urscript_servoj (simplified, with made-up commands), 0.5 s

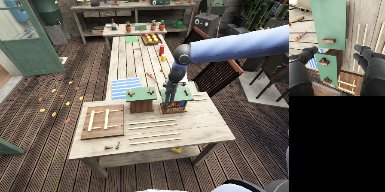R joints 100 47 -114 122 -66 -21 -13, 711 -233 232, 32 1 -95, -94 10 -32, 111, tips 0 -70 176, 15 62 178, -15 64 178. Torso joints 828. Base. Camera 135 -17 863, 68 -7 -73, -11 -99 0
servoj([1.7415, 0.8184, -1.9814, 2.1265, -1.1598, -0.3629, -0.2227])
rq_move(69)
set_thumb([0.000, -0.070, 0.176])
set_index([0.015, 0.062, 0.178])
set_middle([-0.015, 0.064, 0.178])
set_torso([0.828])
set_base([0.000, 0.000, 0.0000])

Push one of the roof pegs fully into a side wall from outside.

servoj([1.7027, 0.6405, -1.9494, 2.2657, -1.1739, -0.4777, 0.1886])
rq_move(129)
set_thumb([0.000, -0.054, 0.177])
set_index([0.015, 0.039, 0.178])
set_middle([-0.015, 0.041, 0.178])
set_torso([0.829])
set_base([0.000, 0.000, -0.0005])
